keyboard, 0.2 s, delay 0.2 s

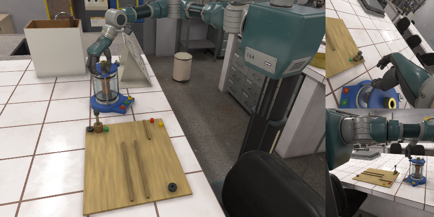R -243 417 910, 1 100 0, -70 1 -72, 44, tips 17 15 125, 24 74 125, 7 74 125, -10 40 66, -22 39 60. Base. Camera 644, 2 55 84, 100 -4 0

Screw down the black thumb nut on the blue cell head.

> a11 f1 w5 x6 thumb -1 1 -1 B 0 0 0.1
